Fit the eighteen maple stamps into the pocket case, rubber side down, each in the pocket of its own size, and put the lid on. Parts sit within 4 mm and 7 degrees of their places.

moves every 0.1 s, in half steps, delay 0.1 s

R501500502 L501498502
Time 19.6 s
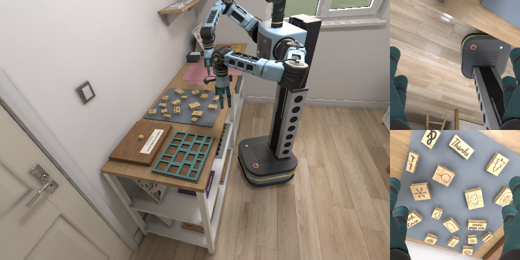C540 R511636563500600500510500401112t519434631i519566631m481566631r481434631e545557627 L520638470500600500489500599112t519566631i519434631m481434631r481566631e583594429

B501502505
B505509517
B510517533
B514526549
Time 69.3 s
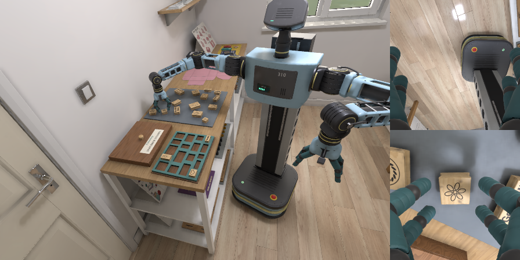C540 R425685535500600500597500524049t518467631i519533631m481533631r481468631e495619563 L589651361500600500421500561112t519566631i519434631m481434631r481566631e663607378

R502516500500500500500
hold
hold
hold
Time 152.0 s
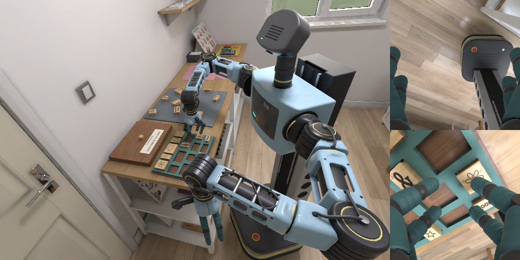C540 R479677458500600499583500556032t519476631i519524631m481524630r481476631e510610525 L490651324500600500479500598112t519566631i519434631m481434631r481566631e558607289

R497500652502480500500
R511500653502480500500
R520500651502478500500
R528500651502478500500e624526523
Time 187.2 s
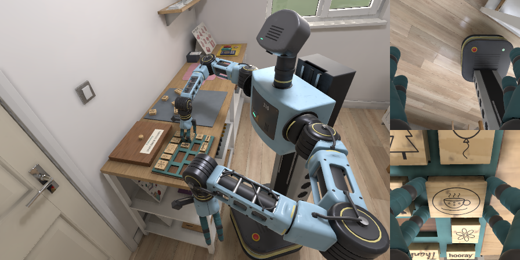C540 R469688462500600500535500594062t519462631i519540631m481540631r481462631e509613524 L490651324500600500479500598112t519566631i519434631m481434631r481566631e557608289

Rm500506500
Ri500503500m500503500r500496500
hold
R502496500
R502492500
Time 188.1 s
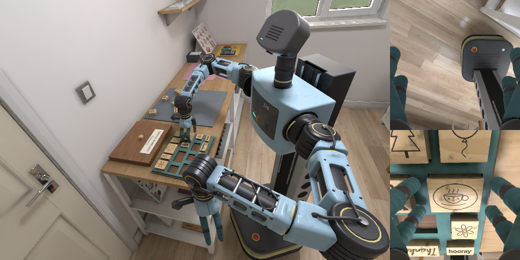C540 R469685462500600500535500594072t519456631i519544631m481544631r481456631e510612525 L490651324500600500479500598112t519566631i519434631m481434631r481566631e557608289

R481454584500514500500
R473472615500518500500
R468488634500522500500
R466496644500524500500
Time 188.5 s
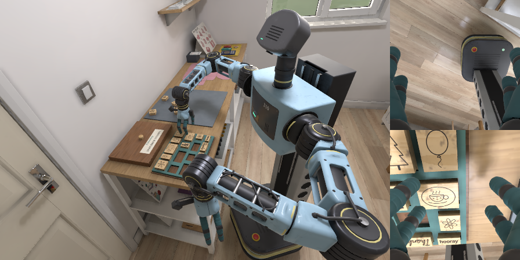C540 R466677475500600500542501591073t519456631i519544631m481544631r481456631e520612531 L490651324500600500479500598112t519566631i519434631m481434631r481566631e557608289

R467500648502524499500
R466500650502524499500
R465500648502522500500
R464500650502522500500
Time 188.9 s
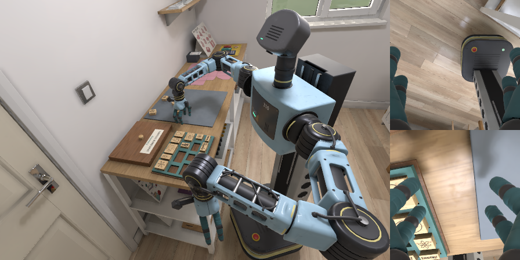C540 R460677498501600499554500584073t519456631i519544631m481544631r481456631e528613535 L490651324500600500479500598112t519566631i519434631m481434631r481566631e557608289

R464500650502522500500
R464500650502524500500
R465500648502524500500
R465500648503524503500
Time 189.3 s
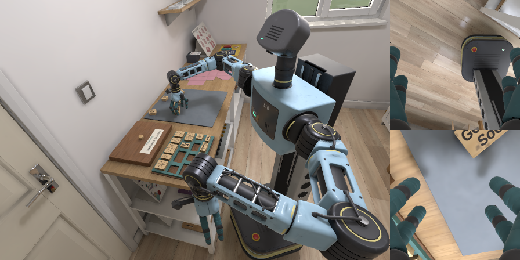C540 R455677519501600499563500578073t519456631i519544631m481544631r481456631e529614535 L490651324500600500479500598112t519566631i519434631m481434631r481566631e557608289

R466500644503522503500e463492484 Le497500503
R467500638504522501500e450492479
R471498625504520501500e441492473
R473500609504518501500e436498467
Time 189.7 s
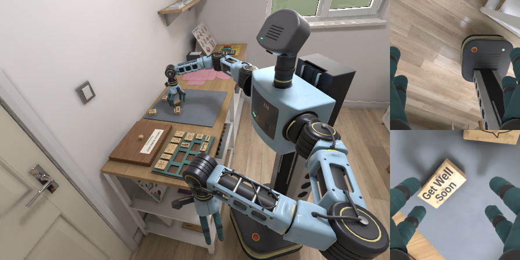C540 R448678545501600498573501568073t519456631i519544631m481544631r481456631e522613532 L490651324500600500479500598112t519566631i519434631m481434631r481566631e557608289

R479504583503514503500e440502468
R485512560e450506471
R491512537
R496508517504502501500
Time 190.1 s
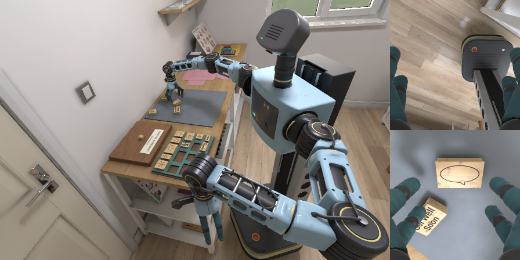C540 R445679559500600498578501563073t519456631i519544631m481544631r481456631e513613527 L490651324500600500480500598112t519566631i519434631m481434631r481566631e557608289

hold
hold
hold
hold
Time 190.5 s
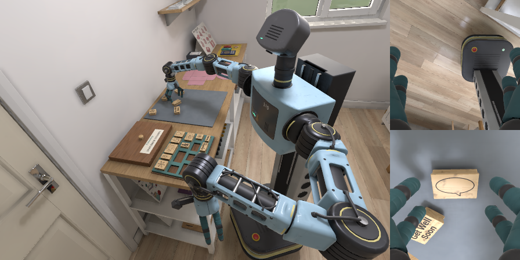C540 R444680560500600500578500562073t519456631i519544631m481544631r481456631e513613527 L490651324500600500479500598112t519566631i519434631m481434631r481566631e557608289

R502510499
R502522500
R502534500500498500500
R500538500
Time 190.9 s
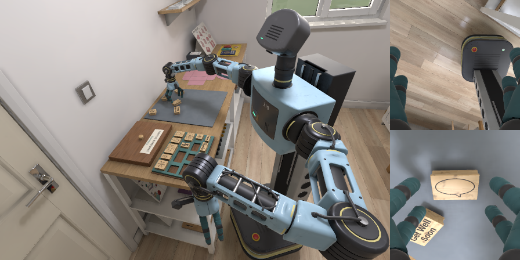C540 R444682560500600500578500562073t519456631i519544631m481544631r481456631e512614526 L490651324500600500479500598112t519566631i519434631m481434631r481566631e557608289

R500534498
R502528499
hold
hold
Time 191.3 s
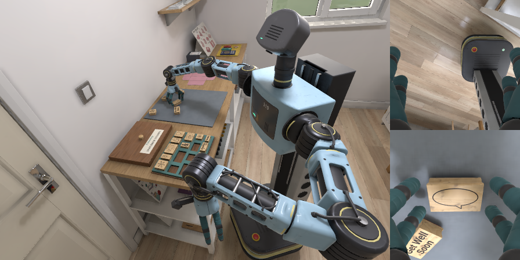C540 R444687560500600500578500563073t519456631i519544631m481544631r481456631e510616525 L490651324500600500479500598112t519566631i519434631m481434631r481566631e557608289

hold
hold
R502500499t500506500i500495500m500495500r500505500
hold
R502500499t500506500i500495500m500495500r500505500
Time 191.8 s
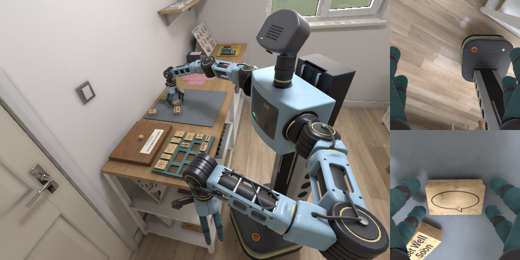C540 R444688560500600500578500563068t519458631i519543631m481543631r481458631e510617525 L490651324500600500479500598112t519566631i519434631m481434631r481566631e557608289

Rt500505500i500495500m500495500r500505500
Rt500505500i500495500m500495500r500505500
R502496499t500501500i500495500m500495500r500505500
R502478499t500502500i500498500m500498500r500502500
R503458497t500506499i500492499m500492499r500508499
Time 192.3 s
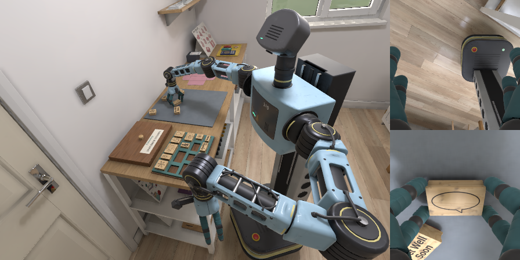C540 R444688560500600500578500563059t519463631i519538631m481538631r481463631e510617525 L490651324500600500479500598112t519566631i519434631m481434631r481566631e557608289

R508436485500498500500t500510499i500486498m500486498r500514498
R512426468500494500500t500511499i500483498m500483498r500516498
R521438433500488500500m500484498
R532460399500486500500
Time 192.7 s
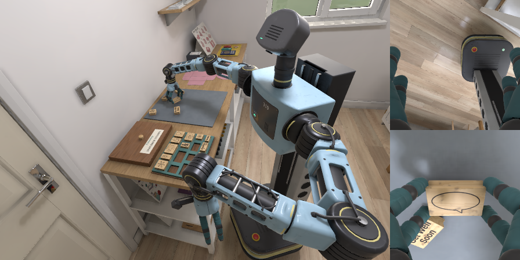C540 R445681559500600500577500564057t519464631i519538631m481537631r481464631e514614527 L490651324500600500479500598112t519566631i519434631m481434631r481566631e557608289

R538480371500484500500
R542492358498482500500
R543496354498482500500
R543498352498482500500
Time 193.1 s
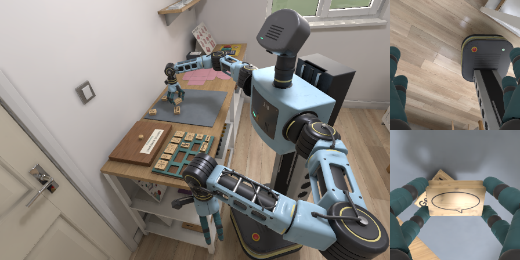C540 R449676542500600501572499570057t519464631i519537631m481537631r481464631e526613534 L490651324500600500479500598112t519566631i519434631m481434631r481566631e557608289

R543498352498482500500
R546498351496482499500
R545498353496482499500
R546500351497482497500
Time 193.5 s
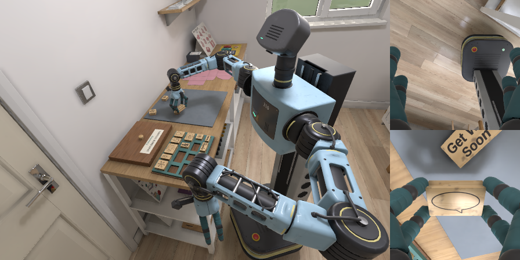C540 R457676515499600501563500577057t519464631i519537631m481537631r481464631e531613536 L490651324500600500479500598112t519566631i519434631m481434631r481566631e557608289

R546500351499482498500
R544500350499480498500
R543500352498480500500
R543500352496482499500
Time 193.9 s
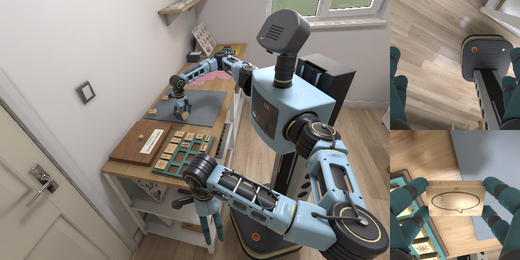C540 R463676492499600501555499583057t519464631i519537631m481537631r481464631e526613534 L490651324500600500479500598112t519566631i519434631m481434631r481566631e557608289

R545500353496482499500
R545500353497482497500
R545500355499482498500
R544500356499482498500e409462434 Le498500501
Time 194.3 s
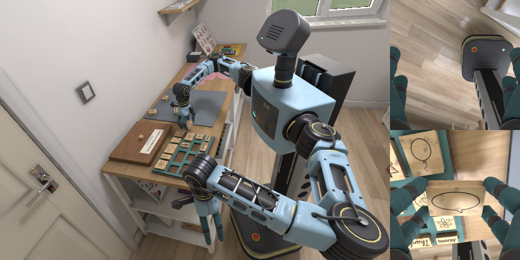C540 R469676472499600501548500588057t519464631i519537631m481537631r481464631e518613530 L490651324500600500479500598112t519566631i519434631m481434631r481566631e557608289

R539502368498484500500e413456427
R536504383498484500500e422462425
R528520414498488500500
R521532441498490500500
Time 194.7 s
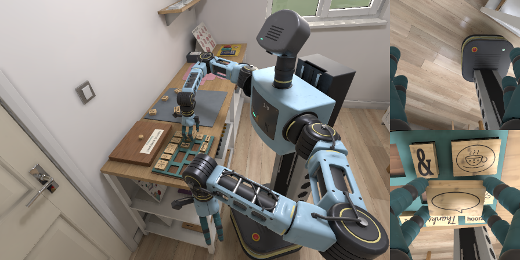C540 R475676450500600501539499592057t519464631i519537631m481537631r481464631e504608519 L490651324500600500479500598112t519566631i519434631m481434631r481566631e557608289

R512538470
R507534487
hold
hold
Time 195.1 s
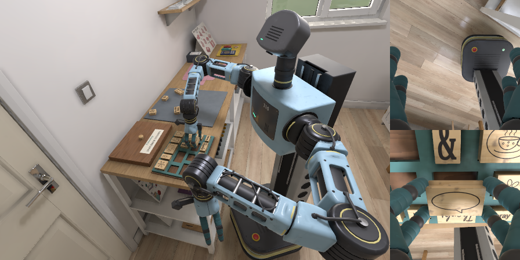C540 R477681443500600500535500594057t519464631i519537631m481537631r481464631e499608514 L490651324500600500480500598112t519566631i519434631m481434631r481566631e557608289

R502504500
hold
R502500500
hold
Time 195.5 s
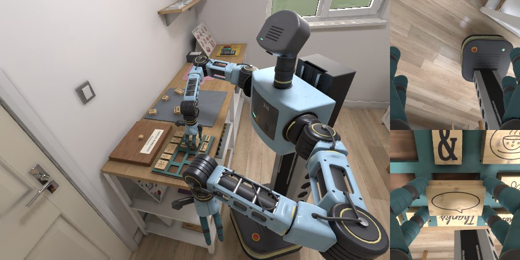C540 R477683442500600500535500594057t519464631i519537631m481537631r481464631e499609514 L490651324500600500479500598112t519566631i519434631m481434631r481566631e557608289

R502502500
R502510500
R501518502
R501520502
R500520502
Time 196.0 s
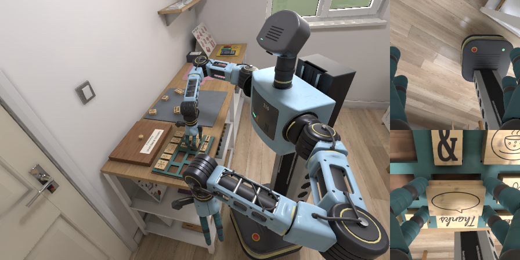C540 R478684442500600500535500594057t519464631i519537631m481537631r481464631e499610513 L490651324500600500479500598112t519566631i519434631m481434631r481566631e557608289

R500520500
R502518500
hold
hold
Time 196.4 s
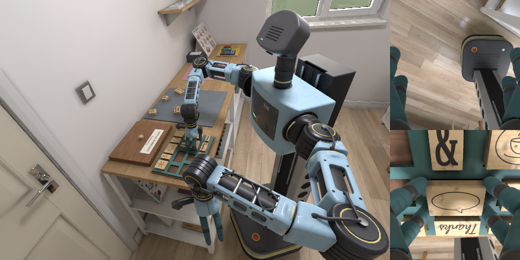C540 R477687442500600500535500594057t519464631i519537631m481537631r481464631e498611513 L490651324500600500479500598112t519566631i519434631m481434631r481566631e557608289

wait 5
R501500502
hold
hold
Rt500505499i500492499m500492499r500508499
R502498500t500499500i500499500m500499500r500499500
Rt500498500i500502500m500502500r500498500
Rt500496500i500504500m500504500r500496500
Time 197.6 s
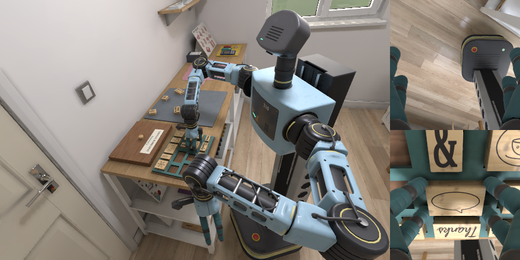C540 R477688443500600500535500594060t519463631i519539631m481538631r481462631e498611513 L490651324500600500479500598112t519566631i519434631m481434631r481566631e557608289

R501498502t500494500i500506500m500506500r500495500
hold
Rt500497500i500502500m500502500
hold
